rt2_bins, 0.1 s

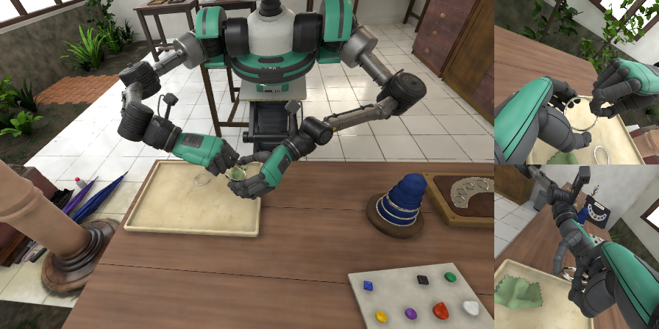R 577 -90 123, -9 31 -95, 13 95 29, 0, tips 18 41 106, 19 54 108, 6 45 63, -10 43 56, -22 42 51. L 580 -68 107, -7 -93 -35, -99 4 11, 51, tips 15 -14 124, 21 -80 125, 4 -80 126, -13 -80 122, -28 -82 109. Base. Camera 951 39 515, -70 -14 -70, -11 99 -9

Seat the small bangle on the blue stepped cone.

0 128 123 125 128 128 128 255 128 128 128 128 128 128 128 128 128 128 128 128 128 128 128 128 123 125 128 128 128 117 128 128 128 128 128 128 128 128 128 128 128 128 128 128 128 128 128 128
